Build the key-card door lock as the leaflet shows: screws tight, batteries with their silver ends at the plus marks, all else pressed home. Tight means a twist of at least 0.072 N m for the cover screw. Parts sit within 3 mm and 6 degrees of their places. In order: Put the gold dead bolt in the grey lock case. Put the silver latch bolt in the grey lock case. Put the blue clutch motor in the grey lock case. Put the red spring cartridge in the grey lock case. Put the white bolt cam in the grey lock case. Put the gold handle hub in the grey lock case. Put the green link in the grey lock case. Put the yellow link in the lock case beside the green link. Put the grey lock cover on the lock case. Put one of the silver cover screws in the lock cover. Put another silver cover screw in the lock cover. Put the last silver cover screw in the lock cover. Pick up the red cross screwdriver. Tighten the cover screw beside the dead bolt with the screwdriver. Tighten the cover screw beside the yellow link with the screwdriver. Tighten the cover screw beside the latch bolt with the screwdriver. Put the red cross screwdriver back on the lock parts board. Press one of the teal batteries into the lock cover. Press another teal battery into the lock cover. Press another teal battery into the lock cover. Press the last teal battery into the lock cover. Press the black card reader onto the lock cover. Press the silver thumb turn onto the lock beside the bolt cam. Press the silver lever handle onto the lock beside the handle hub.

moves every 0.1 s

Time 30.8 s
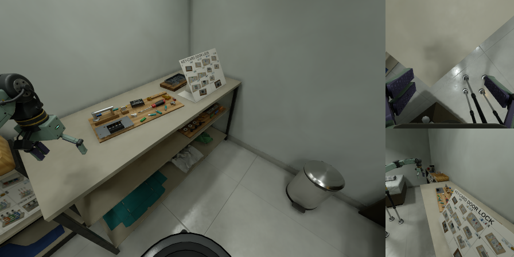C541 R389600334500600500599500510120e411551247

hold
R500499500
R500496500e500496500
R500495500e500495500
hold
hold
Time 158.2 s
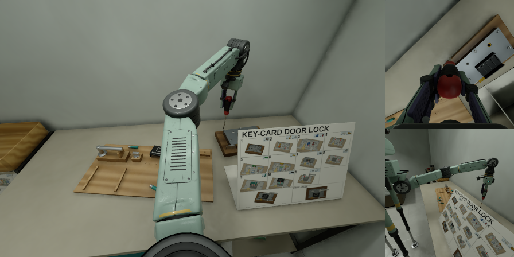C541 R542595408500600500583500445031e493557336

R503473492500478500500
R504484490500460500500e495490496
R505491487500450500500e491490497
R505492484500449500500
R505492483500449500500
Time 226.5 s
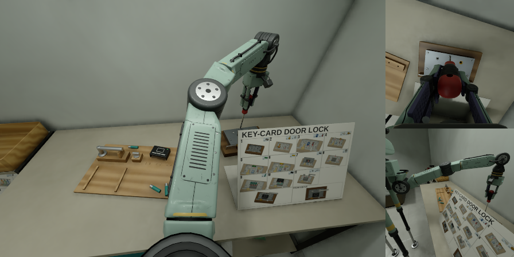C541 R564590401500600500597500526031e508548333

R498502501500563500500
R498502501500562500500e497502500
R499502501500561500500
R499502502500563500500
R499502502500561500500e501503501
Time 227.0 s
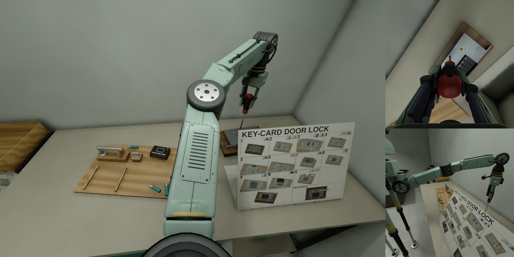C541 R563590402500600500564500423031e508549334

R500502502500561500500
R500502502500562500500
R500502502500563500500e502502501
R501502502500562500500
R501502501500561500500
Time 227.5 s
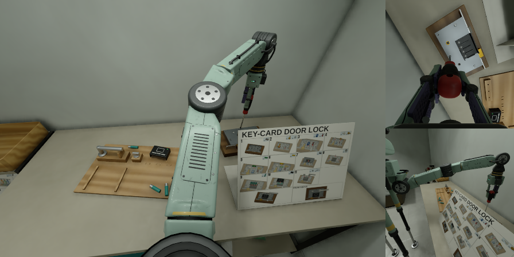C541 R563590403500600500459500409031e509551334

R503502501500562501500e504501499
R501502501500563500500
R501502500500559500500
R500502500500536500500
hold
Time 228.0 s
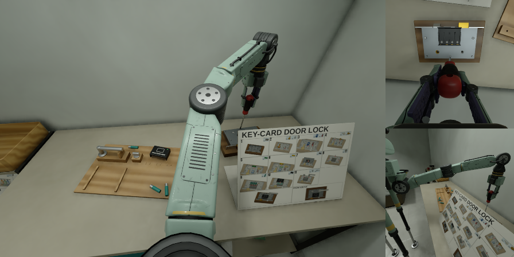C541 R564590403500600500401500484031e509552334

hold
hold
R500499500
R501496500500496501500
R499496500500475500500
R498497500500452500500e500496498
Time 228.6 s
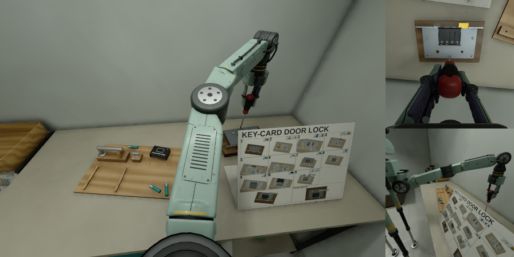C541 R564589403500600500404500472031e510552334

R498499500500440500500
R499499499500440500500
R499500498500440500500e497497500
R499500498500437500500
R500499498500439500500
